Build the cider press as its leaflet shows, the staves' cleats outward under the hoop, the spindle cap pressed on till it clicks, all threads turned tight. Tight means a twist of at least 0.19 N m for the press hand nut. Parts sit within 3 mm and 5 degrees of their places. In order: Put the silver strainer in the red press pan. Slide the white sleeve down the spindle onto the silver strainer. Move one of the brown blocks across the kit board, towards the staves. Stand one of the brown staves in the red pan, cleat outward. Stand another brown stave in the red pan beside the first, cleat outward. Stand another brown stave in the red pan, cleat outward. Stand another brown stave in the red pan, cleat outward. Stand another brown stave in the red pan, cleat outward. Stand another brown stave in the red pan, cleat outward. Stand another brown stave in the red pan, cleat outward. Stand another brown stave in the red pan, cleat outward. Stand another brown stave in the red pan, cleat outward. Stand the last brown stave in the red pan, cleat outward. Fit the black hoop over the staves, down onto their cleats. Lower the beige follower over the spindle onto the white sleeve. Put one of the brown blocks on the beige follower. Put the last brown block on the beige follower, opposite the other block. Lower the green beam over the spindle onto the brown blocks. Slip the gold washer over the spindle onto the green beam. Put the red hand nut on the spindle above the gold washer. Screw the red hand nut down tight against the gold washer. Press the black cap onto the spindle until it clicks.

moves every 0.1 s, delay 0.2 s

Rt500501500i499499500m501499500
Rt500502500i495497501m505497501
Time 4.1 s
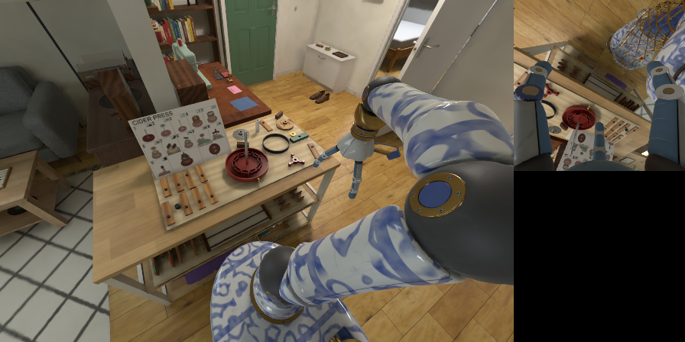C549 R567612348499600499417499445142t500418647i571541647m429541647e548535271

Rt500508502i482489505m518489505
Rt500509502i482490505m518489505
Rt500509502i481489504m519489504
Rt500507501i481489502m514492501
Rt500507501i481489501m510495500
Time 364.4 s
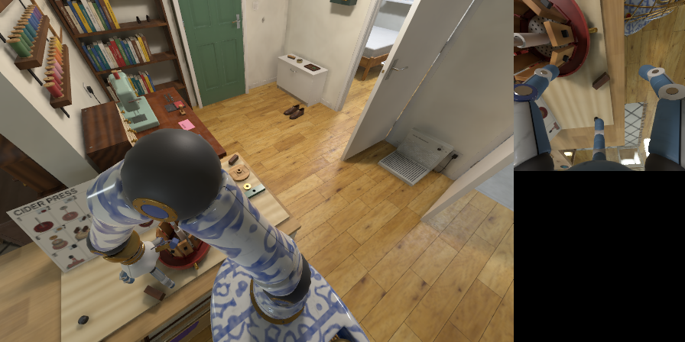C549 R425658294499600500489499401125t500429647i561535647m439535647e480537285

R514474551500517500500t500495499
R514474552501517500500
R513475549501516499500
R511478543500515499500i502501499m498501499
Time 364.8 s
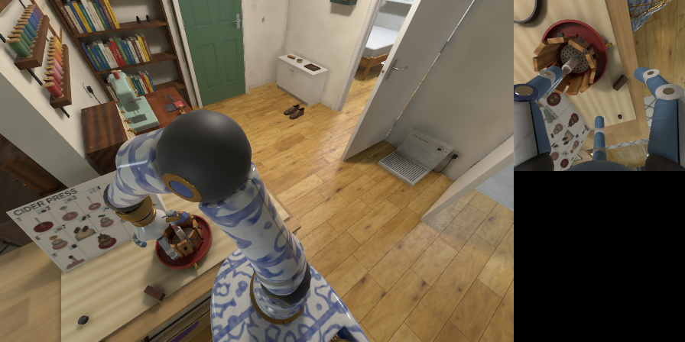C549 R431646317499600499463499407121t500430647i559534648m441534648e490534289

R509483533500512499500
R506489522501508500500
R503494511501504500500
hold
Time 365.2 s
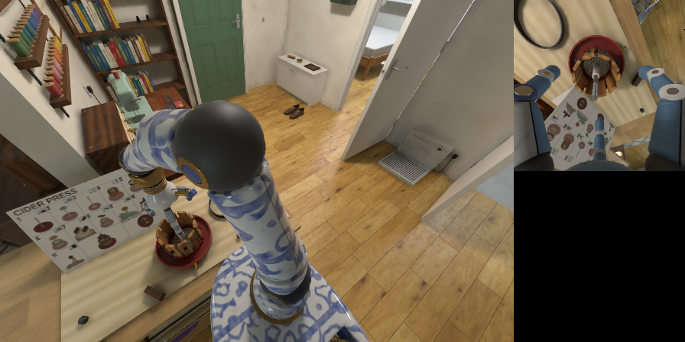C549 R435639330500600499448499415124t500430647i561535647m439535647e492534292

hold
hold
R500500500
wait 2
R504508507500501500500t500506500i496497500m504497500e494502501
R508518516500503500500
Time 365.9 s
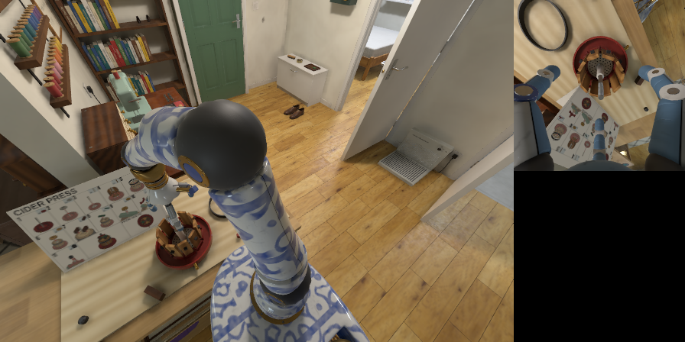C549 R435638332500600500446500416125t500430647i561535647m439535647e492534292

R514529526500505500500i496497500m504497500
R518538534500507500500i495498500m505498500
R521543538500507500500i496498500m504498500
R522545540501507500500t500501500
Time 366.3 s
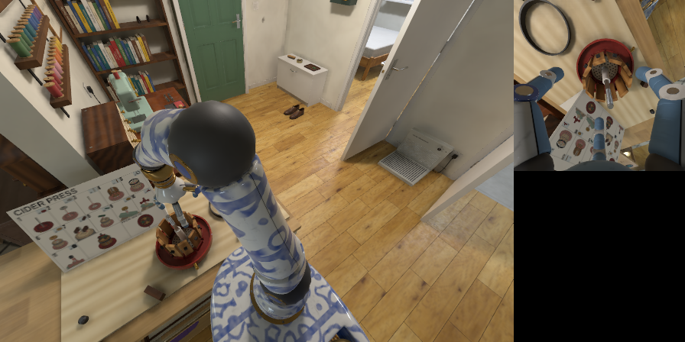C549 R439648340500600499442500419114t500435647i557532647m443532647e486537298

R523546542501508500500t500503500
R523546541501508500500t500501500i496497500m504497500
R523547541501508500500t500507500i489493500m512493500
R523546541501508501500t500501500i499499500m501499500
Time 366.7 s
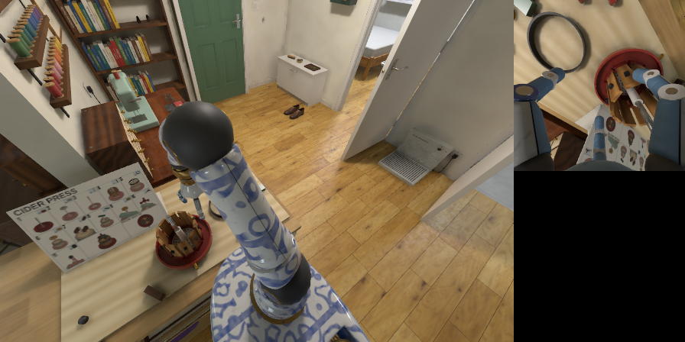C549 R449667357501600499433500426108t500437647i553531647m447531646e479546313

R521544539501508501500i504502500m496502500e494533539
R520541536501507500500i506504500
R515532528501505500500
R511521520501504501500m499501500
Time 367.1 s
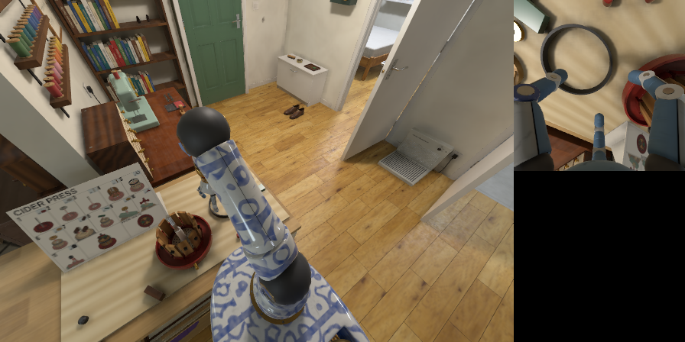C549 R457684371500600499426500433101t500440647i550528647m450528647e476556326

R506510510
hold
R499500500
hold
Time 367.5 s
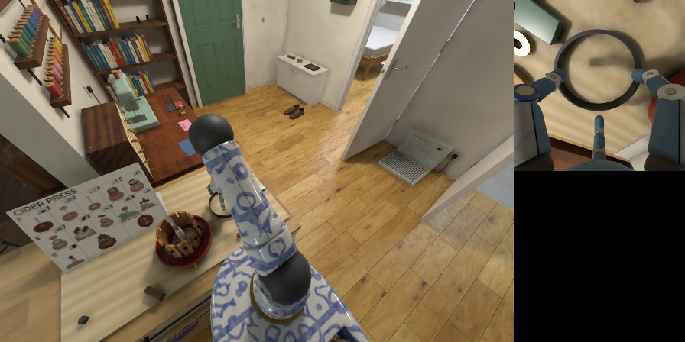C549 R462694380500600499422500437106t500439647i553530647m447530647e477565335

hold
hold
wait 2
R502507500
R504514500
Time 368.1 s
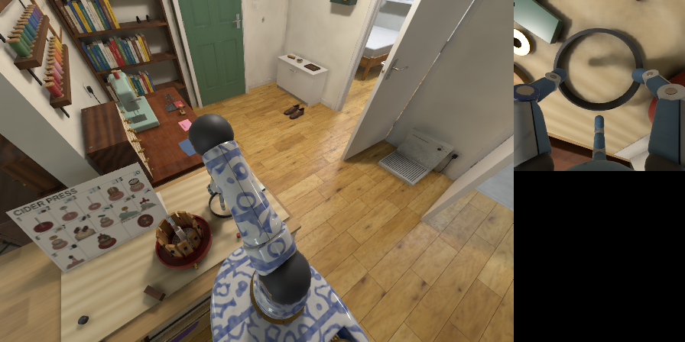C549 R462694380500600500422500437106t500439647i553530647m447530647e477565335

R504517500
R503516500
R502515500501500500500
R500512500
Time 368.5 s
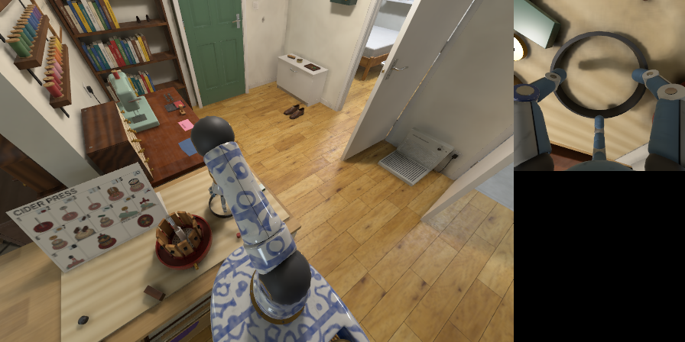C549 R463699380500600500422500437106t500439647i553530647m447530647e476568338

R500507500
hold
hold
hold
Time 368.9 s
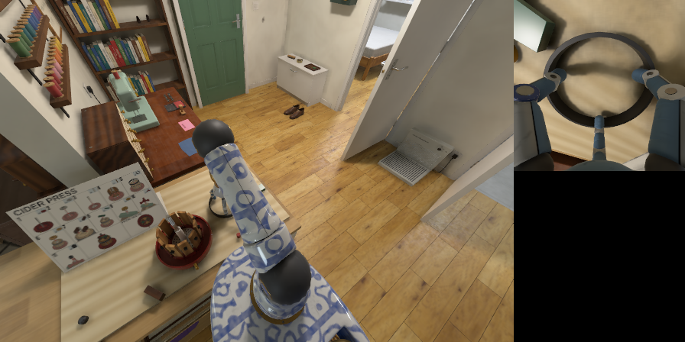C549 R463704380500600500422500437106t500439647i553530647m447530647e476572340

Rt500492500i507504500m493504500
hold
Rt500492500i507504500m493504500
Rt500493500i506504500m494504500
R500500500t500493500i506504500m494504500
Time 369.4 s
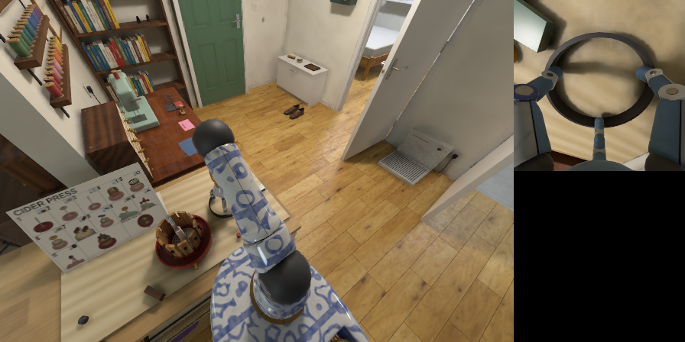C549 R463704380500600501422500437120t500432647i559534647m441534647e476571340

Rt500491499i508505499m493505499
Rt500488497i511507497m489506497
Rt500484495i515509495m486509495
Rt500480493i517511493m483511493
Rt500477491
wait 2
R501490501
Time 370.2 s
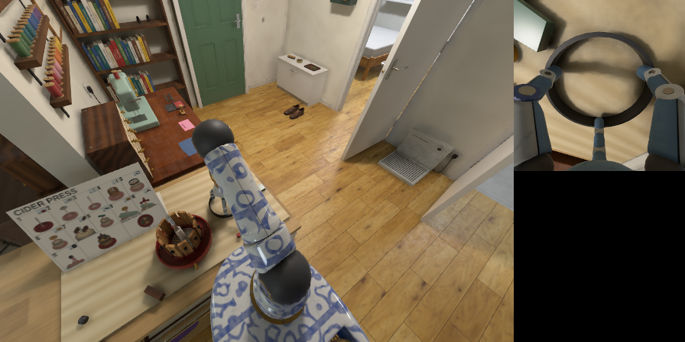C549 R463703380500600500422500437121t500431648i559534649m440534648e476571340

R500478500
R498468497500499499500
R495461493500497499500e500475479
R490453488500494500500e501469471
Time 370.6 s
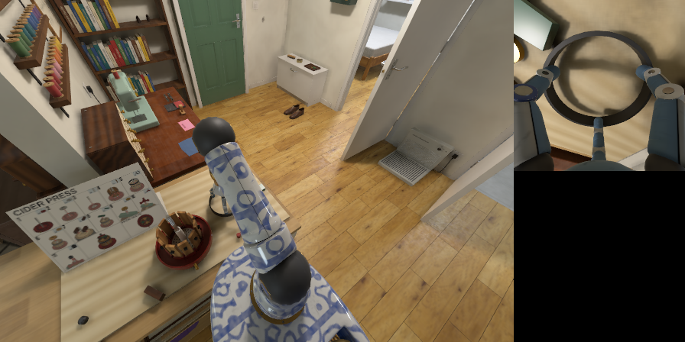C549 R463698380500600500422500437121t500429647i559533649m441532648e477566336

R485446482500492500500
R483442478500491500500
R482440476500490500500
R482439476499489499500
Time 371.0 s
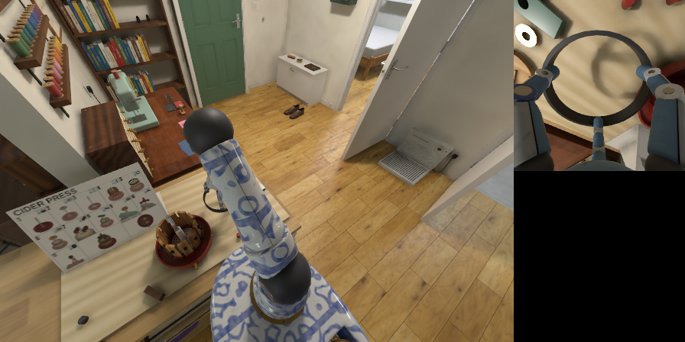C549 R458678374500600501428500431122t500429646i559533649m441532649e479552322

R482440477499490499500
R481441477500490500500
R481443475500490500500
R477452470499489500500
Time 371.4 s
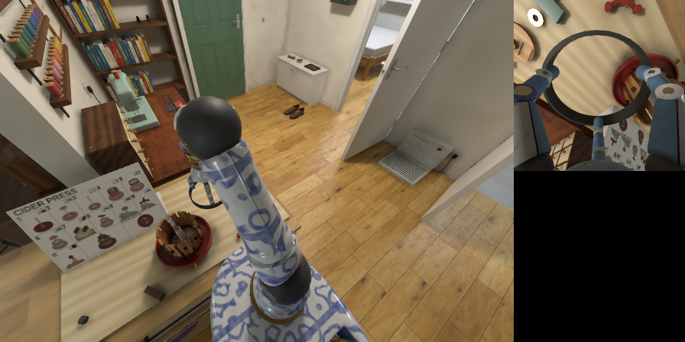C549 R451653365500600501439501421122t500428646i559533649m441532649e487540307

R473465464499489499500
R467482458499490499500
R464495453499490500500
R466505456499491501500
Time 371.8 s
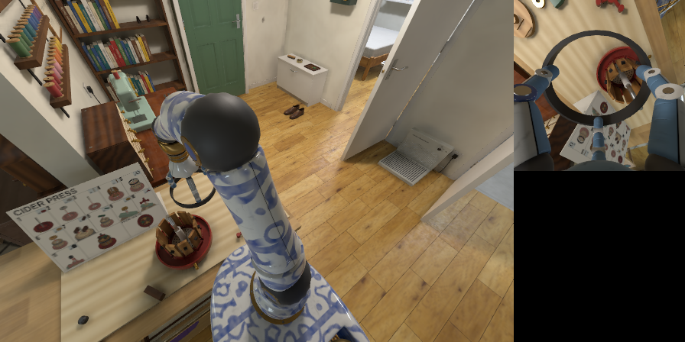C549 R442636353500600501450501413122t500428646i559533649m441532648e491536300

R472511463500492501500
R481519475500495500500
R489527485499497500500e482507500
R496539494
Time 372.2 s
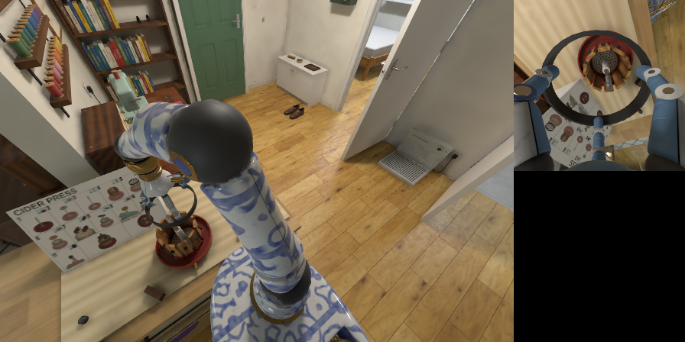C549 R427638334500600501463501407122t500428646i559533649m441532648e486536295

R499547498
R501542501
R501529501
R501514500
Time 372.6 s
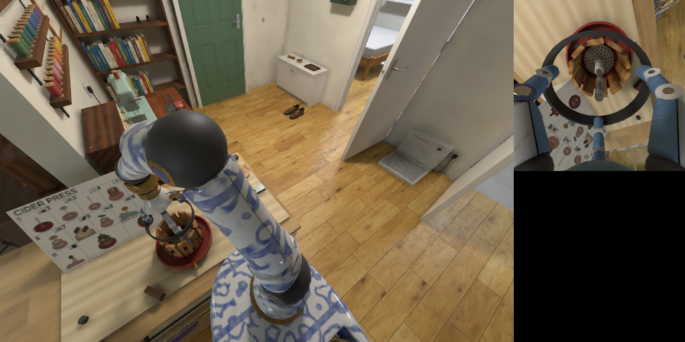C549 R426653332501600500464500407122t500428646i559533649m441532648e479540297

hold
R500499500
hold
hold
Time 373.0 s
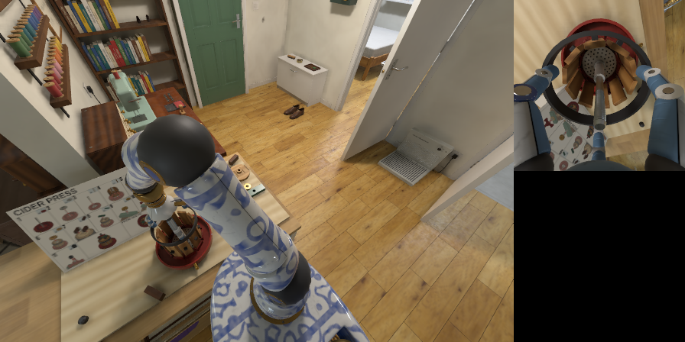C549 R426662332500600500464500407122t500428646i559533649m441532648e475543300

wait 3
R500505499498500501500
R499510498497500502500
R499511499497500502500
R500509500
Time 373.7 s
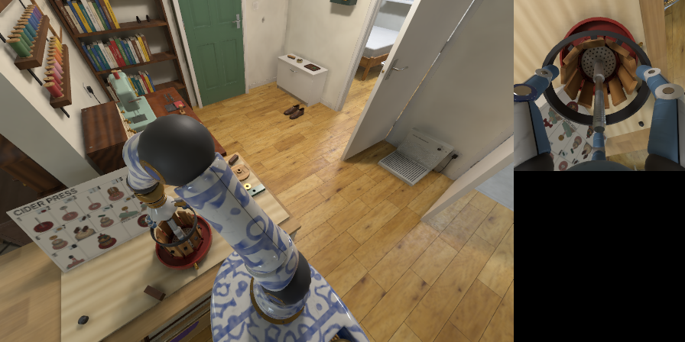C549 R425664331499600498464497407122t500428646i559533649m441532648e474544301

R501509500
R501508500
R500504500
hold
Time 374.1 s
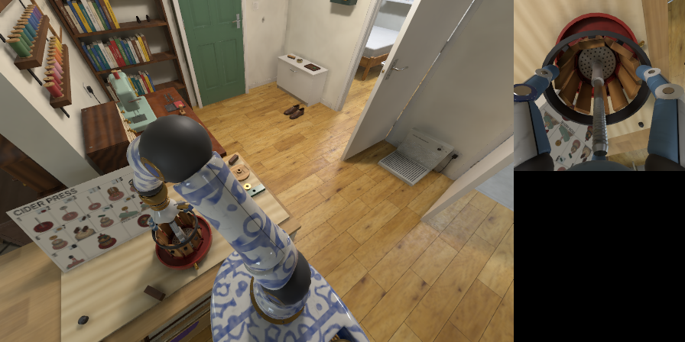C549 R425668331498600496464496407122t500428646i559533649m441532648e473545303

hold
Rt500504500i502502498m498503498
Rt500510500i497500498m503500498
Rt500513500i493497498m507498498
R500501500t500512500i491495499m509495499
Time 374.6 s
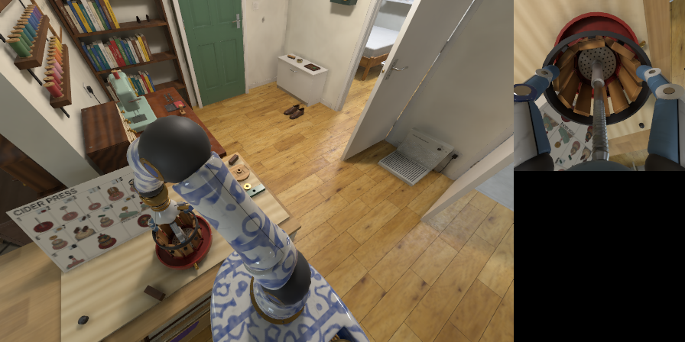C549 R425668331498600496464496407121t500432646i559534647m441534647e473546304

R500501500t500507500i490494500m510494500
Rt500504500i489494500m511494500
Rt500504500i489494500m511494500
Rt500505500i489494500m511494500
